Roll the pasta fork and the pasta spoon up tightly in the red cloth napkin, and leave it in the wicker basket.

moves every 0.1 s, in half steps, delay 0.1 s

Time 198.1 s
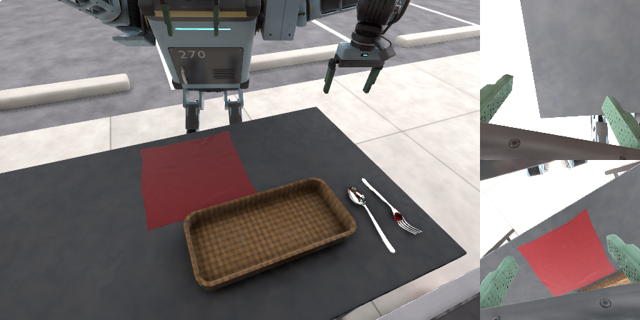C546 R470561426501600500600499505110e396523407 L580595413500600501400500495110e614542482

hold
B504503502
B513509508
B523516514
B526519516
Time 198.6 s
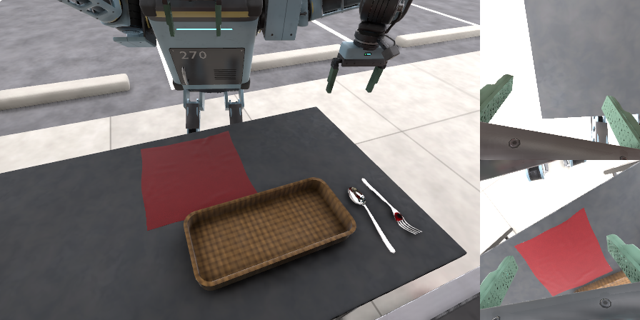C546 R473561423501600499600499507110e399523405 L583594412501600500400501493110e616542481

B520515513
hold
hold
hold
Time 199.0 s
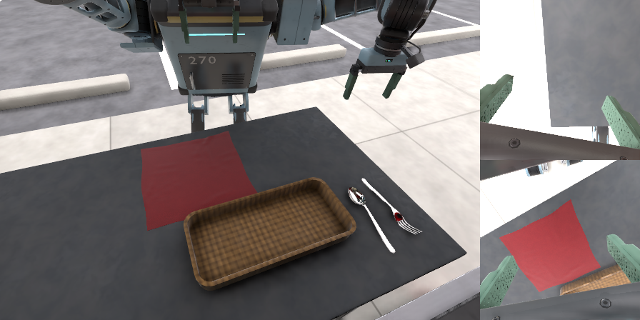C546 R481561416501600500600499510110e409523395 L592595408500600501400500490110e623542479

hold
hold
hold
hold
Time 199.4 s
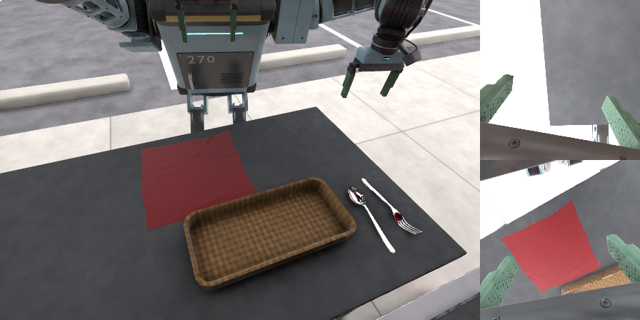C546 R481561416501600500600499510110e408523395 L591595408500600501400500490110e622542479

hold
hold
L503502499499498502500
L505502497499496502500
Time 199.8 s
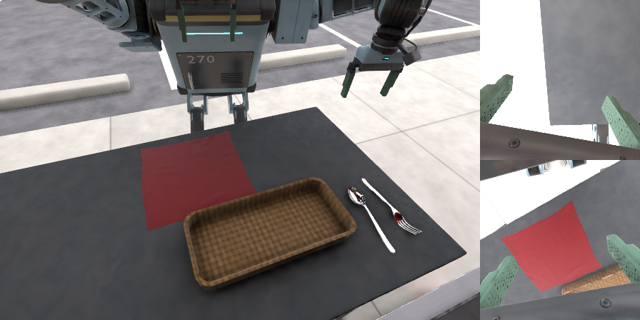C546 R481561416501600500600499510110e408523395 L591595408500600500401500490110e623542479

L509504497499494504500
L512506496498492506500e504514508
L516508495497490508500e503516509
L517510493497488509500e505522510
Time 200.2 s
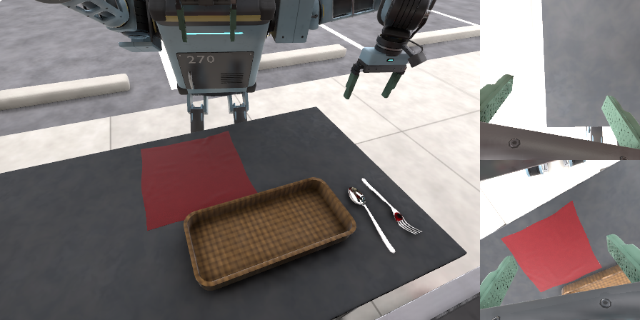C546 R481561416501600500600499510110e408523395 L593596408497600499401497485110e623545480

L518512491496486511500e506530508
L518516489498484512500e506532506
L519520487498484512500e506536502
L518522485498484514500e506540502
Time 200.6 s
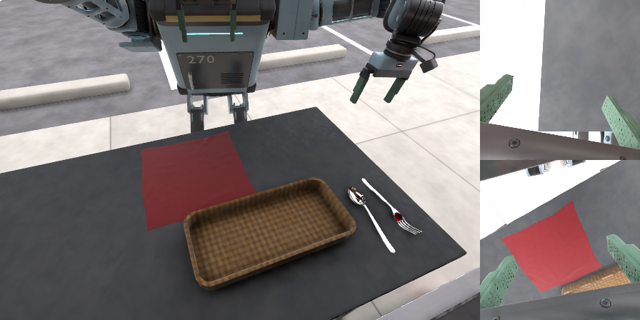C546 R481561416501600500600499510110e408523395 L597599406488599497404488475110e624550481

L516526482497484516500e505546497
L513530479499484516500e504546493
L508532475501486517500e502548488
L501536471501486517500e502550480
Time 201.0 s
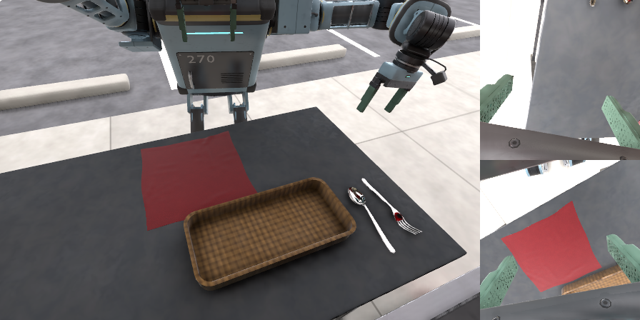C546 R481561416501600500600499510110e408523395 L600606401476597493411475463110e626562480

L497536465501488517500e501548473
L492536460501490515500e498544468
L487536458501492515500e495544463
L480534453502494513500e493538458
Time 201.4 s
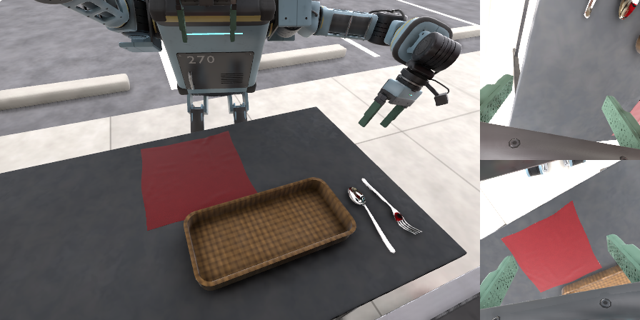C546 R481561416501600500600499510110e408523395 L599612394466594492417466456110e625570475

L476534450504494512500e490530446
L473528447504496508500e488524441
L469526446504500506500e486518441
L469522446504502501500e485508438
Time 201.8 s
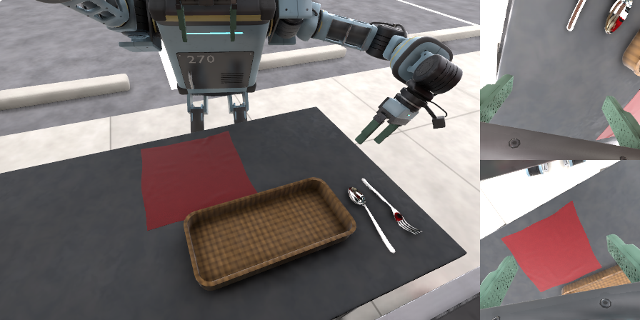C546 R481561416501600500600499510110e408522395 L594619383459591493421461452110e623577465

L473518447505504497500e483500437
L477514448504506495500e481492437
L482512452503506492500e481486443
L490506454502506488500e481482449
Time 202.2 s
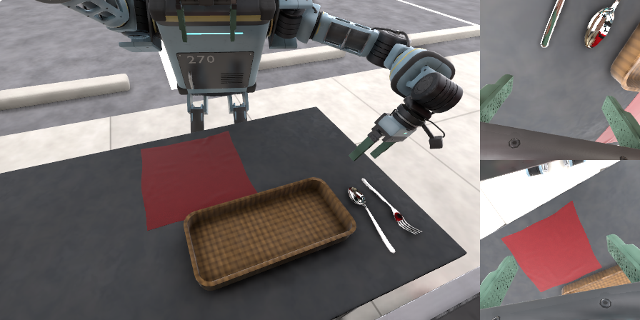C546 R481561416501600500600499510110e409523395 L589623372460592498419464454110e620578451

L495502456501506485500e481474449
L501496460501506484500e480470451
L508492463501506484500e480466458
L513488466500506481500e481464462
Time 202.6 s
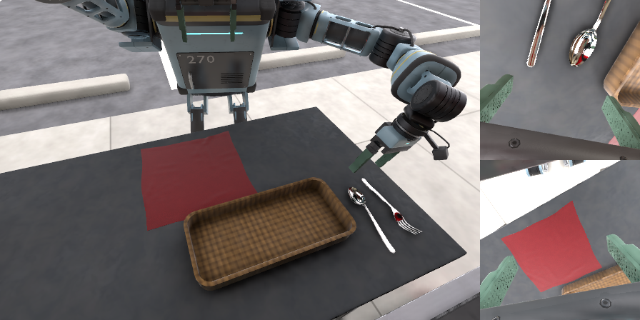C546 R481561416501600500600499510110e408523395 L589623362472596501413475458110e614571437

L517484468500506481500e481464468
L518480470500504481500e482464473
L521478473497502482500e485464476
L523476476497502482500e485464480
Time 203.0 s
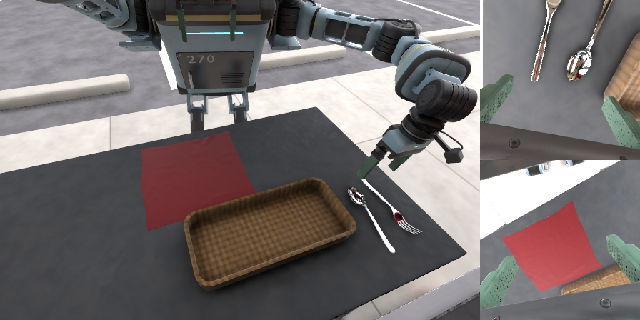C546 R481561416501600500600499510110e408522395 L592620356483599502409485461110e611565432

L523476480499502485500e485468480
L520476483498500487500e489472488
L520480485498500487500e490480491
L516480489499500489500e490480491
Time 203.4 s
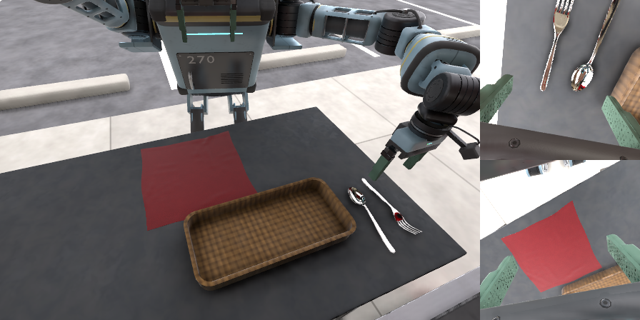C546 R481561416501600500600499510110e408523395 L597615352494600500408495461110e608558428

L513486492501500492500e494484494
L508490494499500496500e494490498
L505496497499500497500e499496497
Le500496500
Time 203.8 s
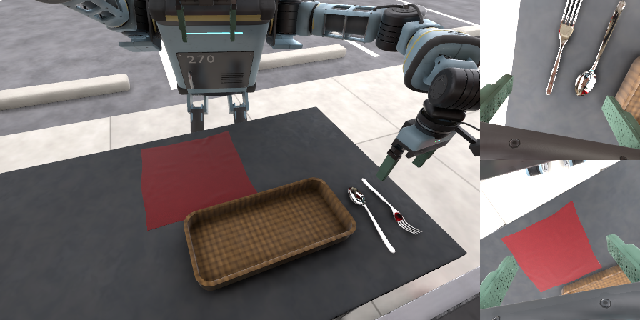C546 R481561416501600500600499510110e408523395 L599612350499600500408500462110e607555427

hold
hold
L500502500500500500488
L501510498
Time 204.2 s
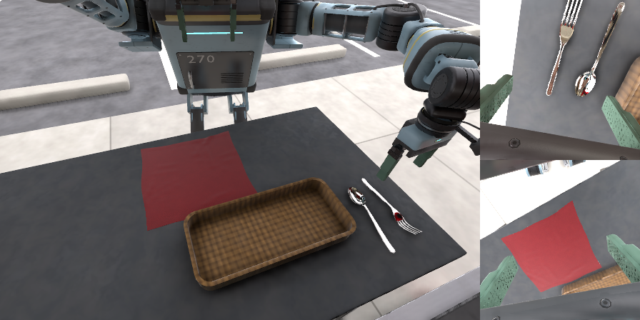C546 R481561416501600500600499510110e408522395 L599612350500600500408500462109e607554427

L504522495500502500478
L504534493
L505540491500502500476
L505542491500502500500
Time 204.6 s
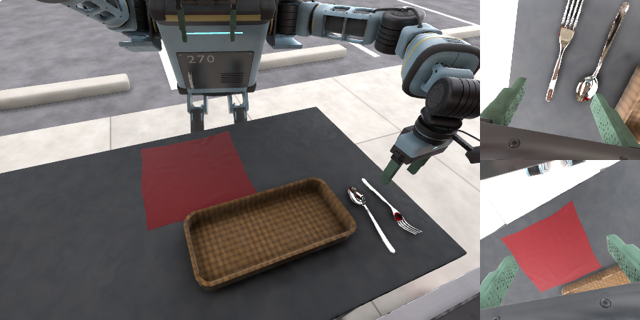C546 R481561416501600500600499510110e408522395 L600617349500600500407500463073e606556426

L505544491500504500476
L505546491
L505548491500502500485
L504552493500502500500
